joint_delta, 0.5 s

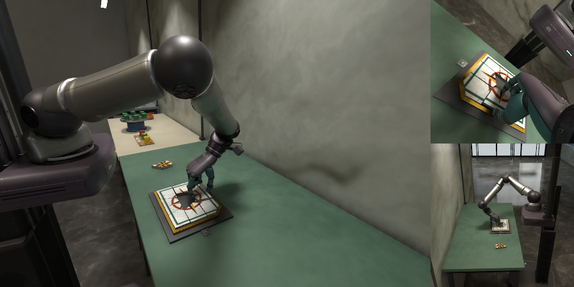R joints 37 74 58 97 129 -88 34, 404 -7 36, -2 0 -100, -99 -17 2, 27, tips 15 18 124, 15 75 125, 6 45 62, -10 43 56, -22 42 51. Torso joints 777. Base. Camera 259 -557 425, 32 88 -35, 94 -34 0

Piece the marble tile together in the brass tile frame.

R495505497493498501499484t500522495i503479495m500499501r500500500l500500500 B500500500
